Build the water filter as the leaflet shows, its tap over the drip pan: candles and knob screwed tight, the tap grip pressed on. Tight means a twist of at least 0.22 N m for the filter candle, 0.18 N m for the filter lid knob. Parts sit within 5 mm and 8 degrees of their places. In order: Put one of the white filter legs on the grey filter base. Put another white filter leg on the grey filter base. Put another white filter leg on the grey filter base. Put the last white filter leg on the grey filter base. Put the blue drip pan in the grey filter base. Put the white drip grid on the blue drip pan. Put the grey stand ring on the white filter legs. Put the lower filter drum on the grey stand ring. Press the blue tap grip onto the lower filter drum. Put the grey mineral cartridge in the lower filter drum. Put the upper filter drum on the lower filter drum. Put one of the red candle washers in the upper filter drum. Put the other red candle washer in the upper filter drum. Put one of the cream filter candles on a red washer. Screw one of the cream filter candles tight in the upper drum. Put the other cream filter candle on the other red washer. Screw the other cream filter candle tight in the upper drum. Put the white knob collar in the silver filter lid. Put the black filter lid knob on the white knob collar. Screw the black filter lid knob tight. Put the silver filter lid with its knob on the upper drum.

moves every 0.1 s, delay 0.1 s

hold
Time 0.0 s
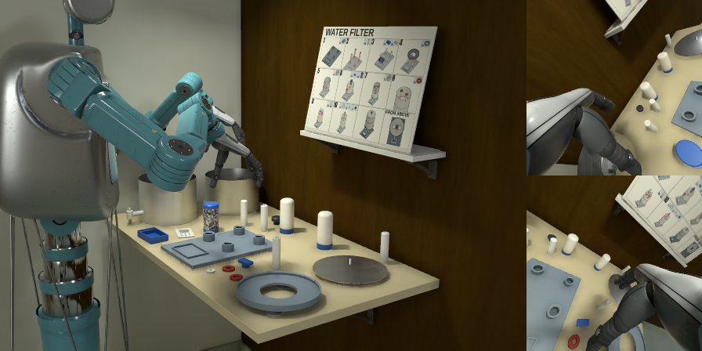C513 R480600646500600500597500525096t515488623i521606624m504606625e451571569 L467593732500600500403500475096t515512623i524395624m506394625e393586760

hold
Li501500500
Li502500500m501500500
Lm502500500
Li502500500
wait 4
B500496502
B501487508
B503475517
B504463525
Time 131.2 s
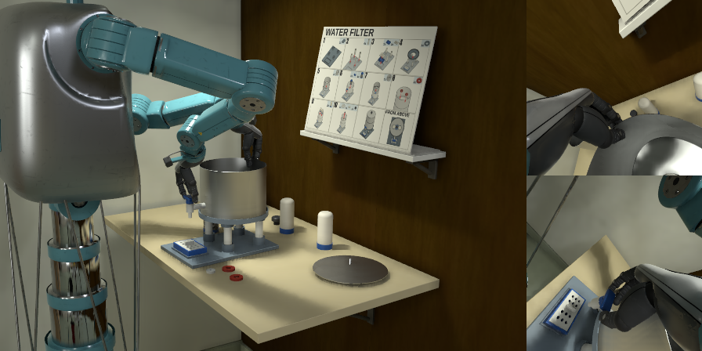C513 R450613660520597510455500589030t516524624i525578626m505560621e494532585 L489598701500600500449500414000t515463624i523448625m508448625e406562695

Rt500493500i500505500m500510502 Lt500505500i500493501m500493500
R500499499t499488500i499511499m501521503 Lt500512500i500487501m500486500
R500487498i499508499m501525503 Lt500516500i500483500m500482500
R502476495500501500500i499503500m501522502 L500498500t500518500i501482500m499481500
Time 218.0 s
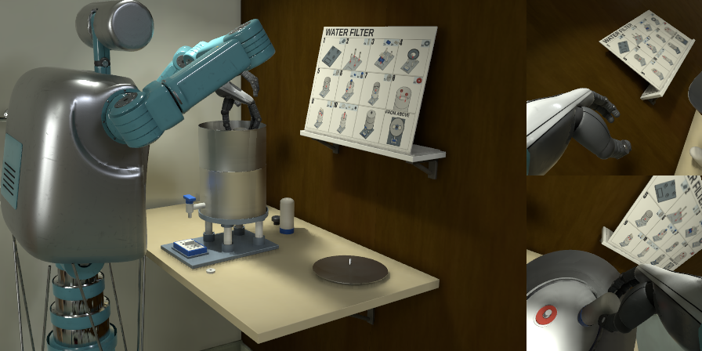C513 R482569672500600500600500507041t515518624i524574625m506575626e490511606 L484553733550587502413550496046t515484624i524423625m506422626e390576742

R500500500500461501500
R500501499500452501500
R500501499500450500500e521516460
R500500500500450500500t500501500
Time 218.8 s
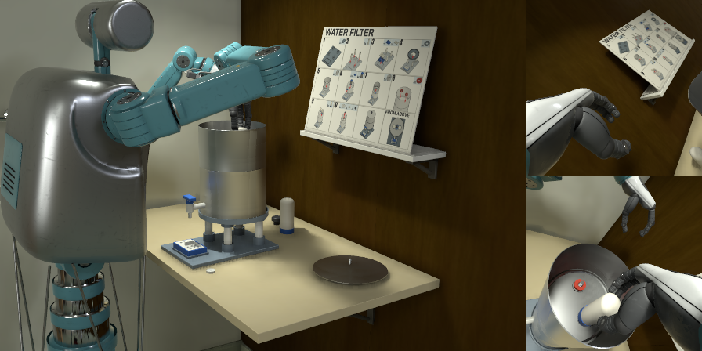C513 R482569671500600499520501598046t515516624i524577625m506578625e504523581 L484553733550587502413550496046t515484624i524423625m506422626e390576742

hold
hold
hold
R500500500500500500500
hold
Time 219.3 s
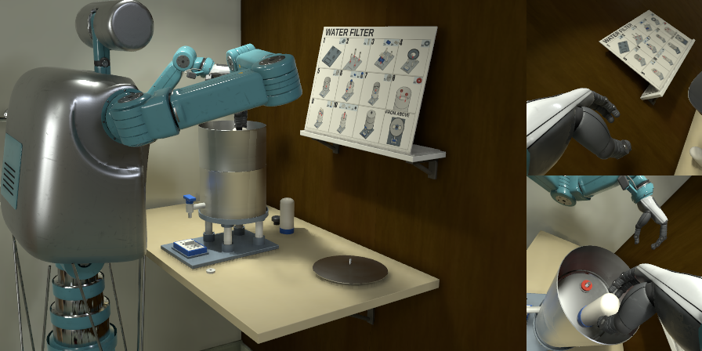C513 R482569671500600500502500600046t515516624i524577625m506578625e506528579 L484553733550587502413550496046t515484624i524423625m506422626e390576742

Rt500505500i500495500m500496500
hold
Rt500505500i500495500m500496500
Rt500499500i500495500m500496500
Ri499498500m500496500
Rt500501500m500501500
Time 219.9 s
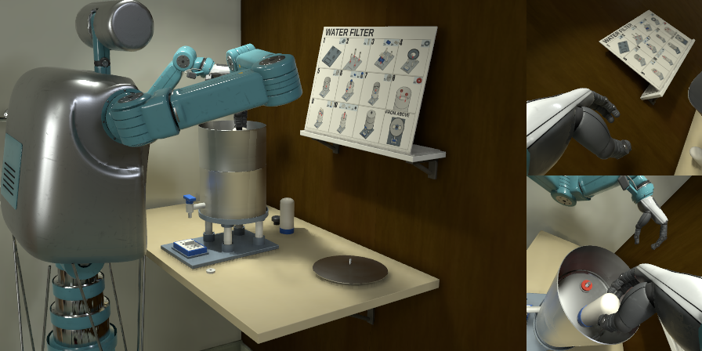C513 R482569671500600500502500600039t515518625i524572626m506573625e506528579 L484553733550587502413550496046t515484624i524423625m506422626e390576742

R500500500500511500500t501510498i499497499m500499499
R500501500499531500500t501517497i499494499m500496499
R500500500500545500500t502517496i499492498m500493498e488472517
R500500500500549500500t502513498i499493499
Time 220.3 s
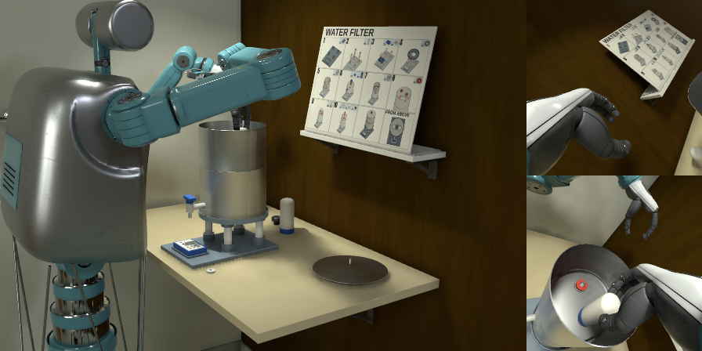C513 R482569671500600499531501595037t514521624i524572625m506573625e504525580 L484553733550587502413550496046t515484624i524423625m506422626e390576742

R500500500500550500500t502515497i499492498m500493498
R500500500500551500500t502516497i499491498m500492498
R500500500500551499500t502517496i499490498e476480541
R500499500500550500500
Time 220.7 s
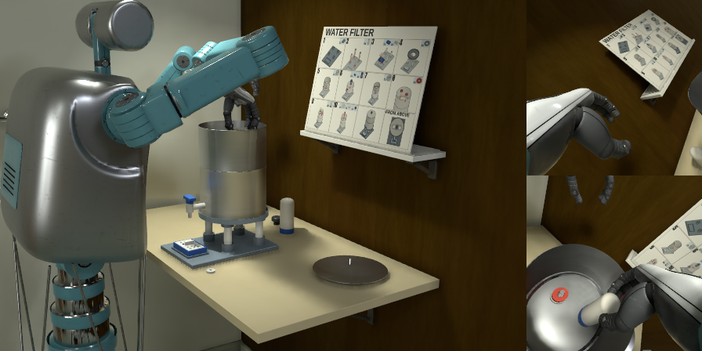C513 R482570671499600500587501549036t515521624i524571625m506573625e498514593 L484554733550587502413550496046t515484624i524423625m506422626e390576742

R499499500500539500500
R499499500500519499500
R500499500500505499500t501514497i499492498m500493498
Rt501511498i499493498m500494498
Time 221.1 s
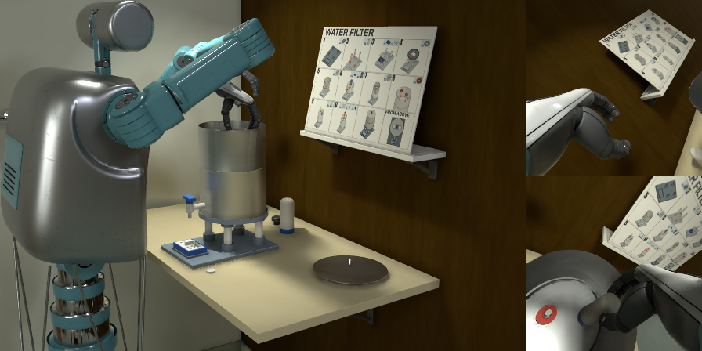C513 R482570672500600500600500507036t515521624i524571625m506573625e490510605 L484554733550587502413550496046t515484624i524423625m506422626e391576742

hold
Rt501506499i499497499m500497499
Rt500501500i500500501m500500501
Rt500499500i500501500m500501500
Rt500499500i500501500m500502500
Rt500498500i500502500
Rt500497500i500503500m500503500
R500500500500489501500i500503500
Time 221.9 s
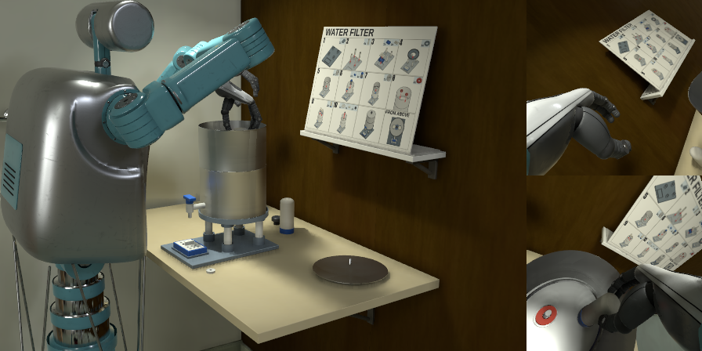C513 R482569672500600500600500507041t515518624i525574626m507575625e490510606 L484553733550587502413550496046t515484624i524423625m506422626e391576742

R500501500500470501500i500503500m500501500
R500501499500455500500
R500500499500450500500i499501500
R500500500500450500500e521518459
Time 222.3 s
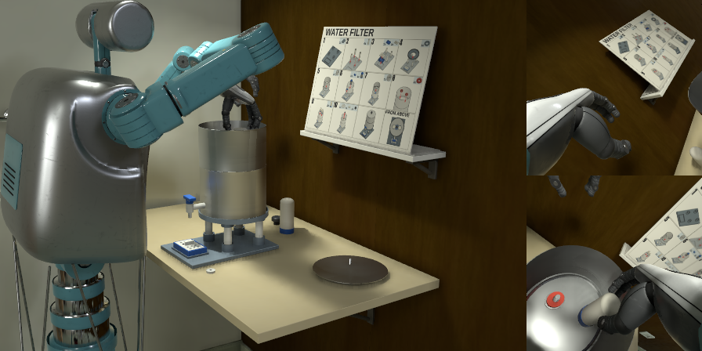C513 R482569672500600500586500552046t515516624i525577626m507577625e495513597 L484553733550587502413550496046t515484624i524423625m506422626e391576742

R500500500500450501500
R500500500500450501500m500501500
R500500500501450501500
R501500500501461500500
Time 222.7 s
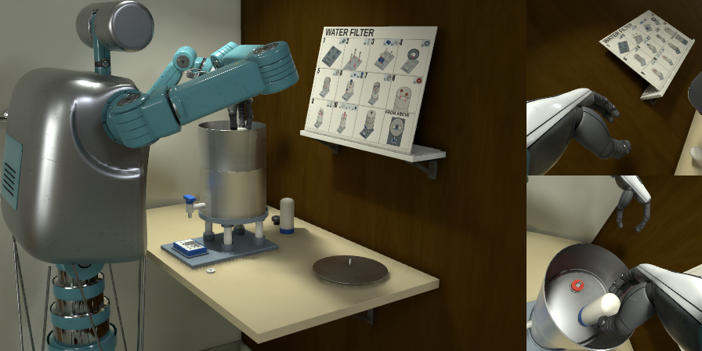C513 R482569671500600499528501596046t515516624i524577626m507577625e503522582 L484553733550587502413550496046t515484624i524423625m506422626e391576742

R501500500501481500500
hold
hold
hold
hold
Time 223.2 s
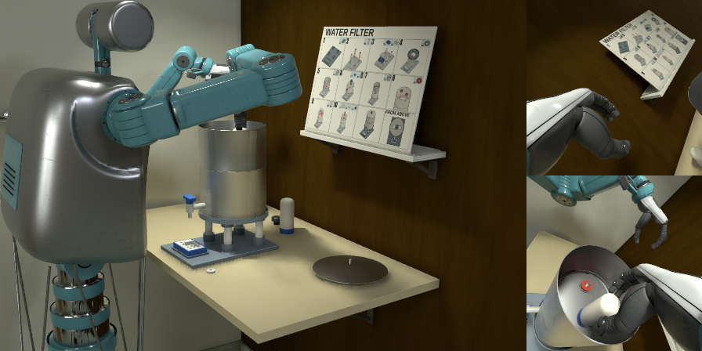C513 R482569671500600500503500600047t515516624i524577626m507578625e506528579 L484553733550587502413550496046t515484624i524423625m506422626e391576742

hold
R500501500
hold
R500501500
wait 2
Rt501505500i500495500m500495500
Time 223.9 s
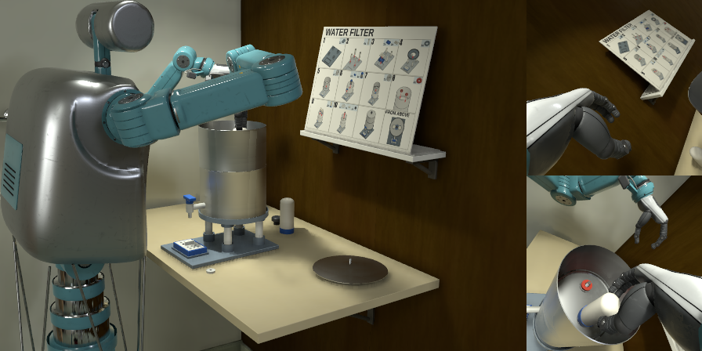C513 R482570671500600500503500600047t515516624i524577626m507578625e506528579 L484553733550587502413550496046t515484624i524423625m506422626e391576742

R500500500500499500500
Ri500494500m500495500
R500500500500500500500t500499500i500494500m500495500
Rt500501500i500499500m500499500
R500500500500504500500t500508499i500497499m500497499
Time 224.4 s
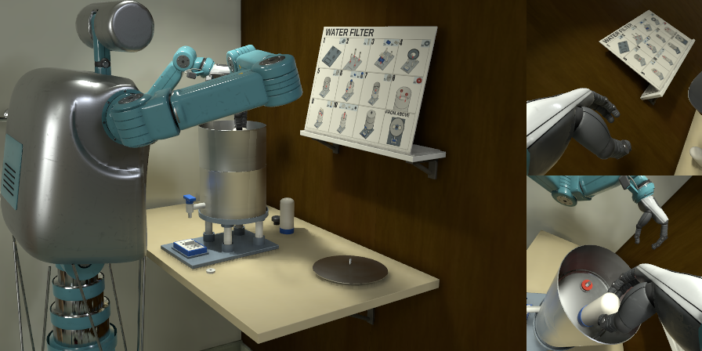C513 R482570671500600500502500600039t515518624i524572626m507573626e506528579 L484553733550587502413550496046t515484624i524423625m506422626e391576742

R500500500500521500500t501517497i499495498m500495498e495484502
R500500500499539500500t502520496i499492498m499492497
R499500500499548500500t502518496i499492498
R500500500500550500500t502518496i499490498m499490497
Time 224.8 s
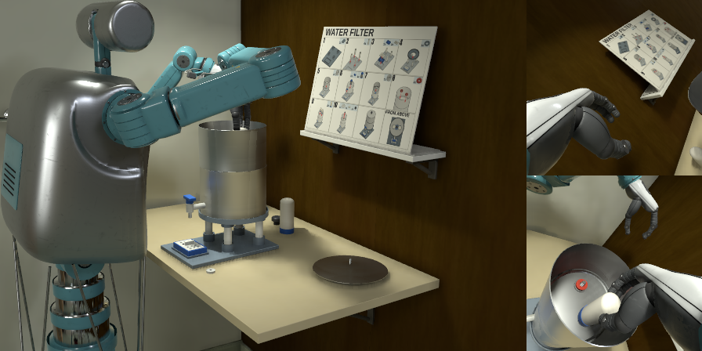C513 R482570671500600499531501595036t515521624i524572625m507573625e503522581 L484553733550587502413550496046t515484624i524423625m506422626e391576742

R500499500501550500500
R500499500500550499500
R500499501500551499500
R500499500500547500500e476488539
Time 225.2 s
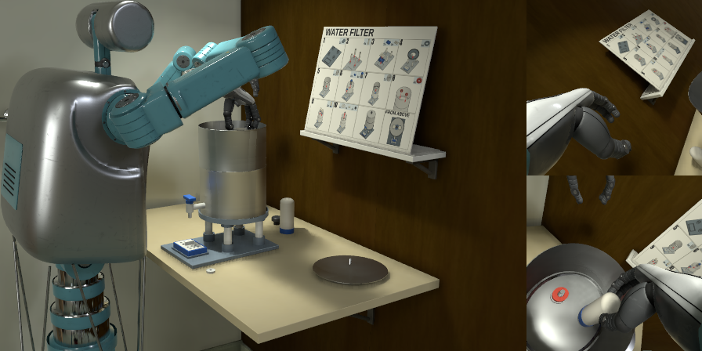C513 R482570671500600500587500550036t515521624i524571625m506572625e496513595 L484554733550587502413550496046t515484624i524423625m506422626e391576742

R499499500500530500500
hold
hold
hold
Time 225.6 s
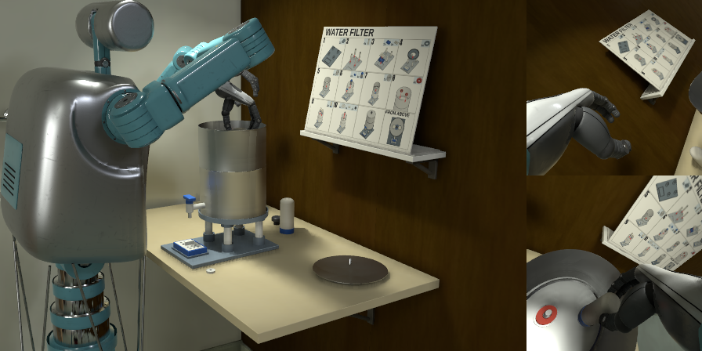C513 R482570672500600500600500506036t514521624i524571625m506572625e490510606 L484554733550587502413550496046t515484624i524423625m506422626e391576742

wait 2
Rt501509498i499495499m500495499
Rt499500500i500499500m500499500
Rt500499500i500501500m500501500
Rt500499500i500502500m500502500
Rt500498500i500502500m500502500
R500500500500497500500t500497500i500502500m500502500
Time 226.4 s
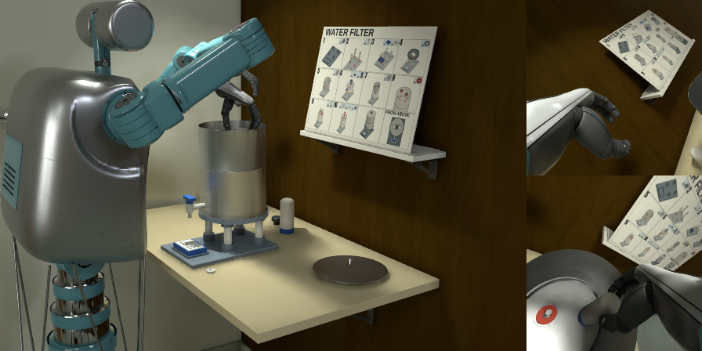C513 R482570672500600500600500507040t514519624i524574625m506575626e490510605 L484553733550587502413550496046t515484624i524423625m506422626e391576742

R500500500500480500500t500497500i500503500m500503500
R500500499500461500500i500502500
R501501499500452500500m500501500
R501500499500450500500i500501500
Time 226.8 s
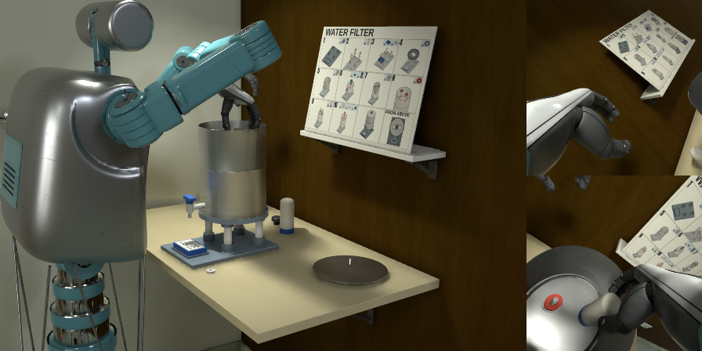C513 R482570671500600500590500543046t514516624i524577625m506578626e494512599 L484553733550587502413550496046t515484624i524423625m506422626e390576742

R500500500500450500500t501500500
R500500500500450501500e517523464
R500501500500450501500
R501500500501453501500
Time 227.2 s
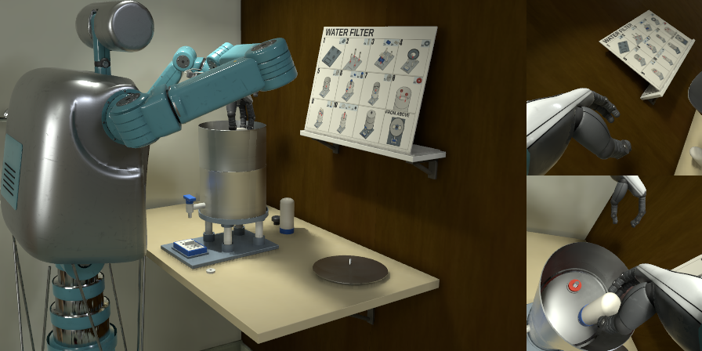C513 R482570671500600499537501593046t515516624i524577625m506578626e502520583 L484554733550587502413550496046t515484624i524423625m506422626e391576742

R501499501501470501500
hold
hold
R500501500500500500500
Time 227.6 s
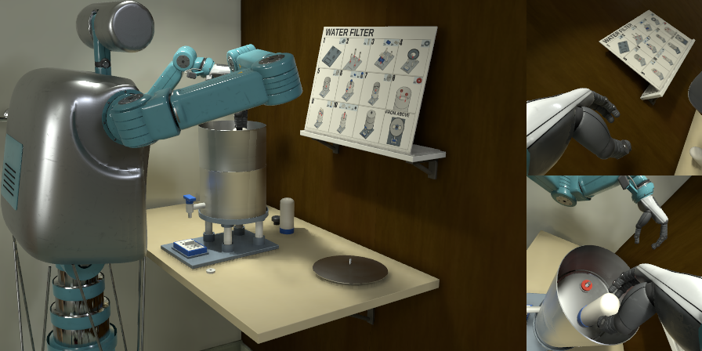C513 R482570672500600500502500600046t515516624i524577625m506578626e505527579 L484553733550587502413550496046t515484624i524423625m506422626e391576742

hold
Rt500503500i500497500m500497500
Rt500505500i500495500m500494500
Ri500495500
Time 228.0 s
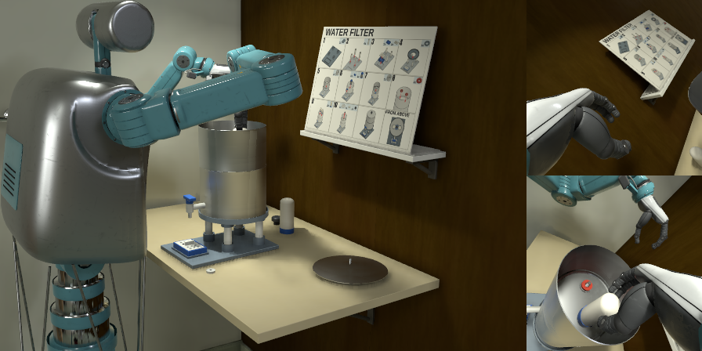C513 R482570672500600500502500600044t515517624i524576625m506576626e505528579 L484553733550587502413550496046t515484624i524423625m506422626e391576742

Rt500499500i500495500m501494500
R500500500i500495500m501499500
Ri500497500
R500500499500503500500t501509499i499498499m500497498
R500500499500521500500t501515498i499495499m499493498
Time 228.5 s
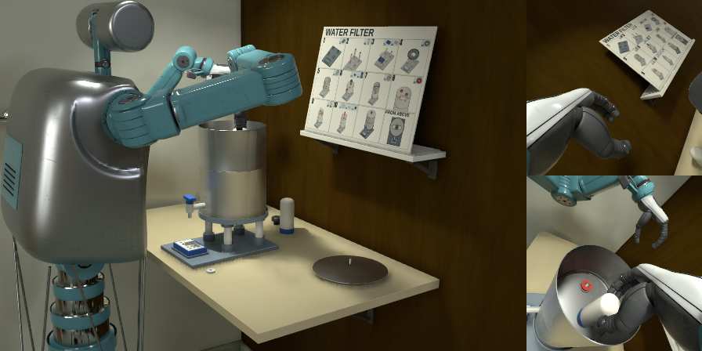C513 R482570672500600500502500600040t515517624i524571626m507572626e505528579 L484554733550587502413550496046t515484624i524423625m506422626e391576742

R499500500500539500500i499494499
R499500500500548500500i499492499m499492498e486471522
R500500500500550500500t501514497i499491498m500491497
R500500500500551500500t502516497m500490497
